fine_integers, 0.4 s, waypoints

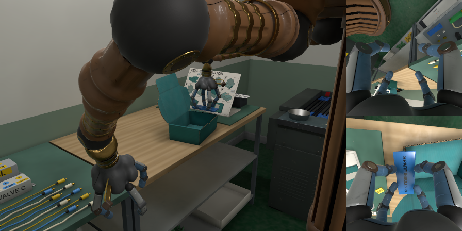R 724 -452 136, 0 -1 -100, 66 75 -1, 74, tips 0 -41 177, 46 3 177, 2 52 177, -38 -2 177. L 423 467 128, 14 -38 -92, 12 92 -36, 109, tips 0 64 179, 64 0 179, 0 -64 179, -65 0 179. Base. Camera -147 939 642, 59 -73 -33, -78 -62 -1
72380,-45218,13573,11150,29312,-124,7359,0,-4079,17700,4643,279,17745,191,5240,17717,-3768,-239,17679,42295,46660,12849,1323,29257,-5689,10892,0,6431,17906,6417,-11,17895,-2,-6422,17896,-6463,18,17881,0,0,0

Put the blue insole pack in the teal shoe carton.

71132,-32548,15249,10334,29676,14,5876,0,-3803,17574,3923,-2,17522,-27,4833,17640,-3071,18,17429,42287,46700,12862,1323,29251,-5694,10954,0,6459,17910,6457,-11,17900,-2,-6462,17901,-6503,18,17885,0,-4,-2
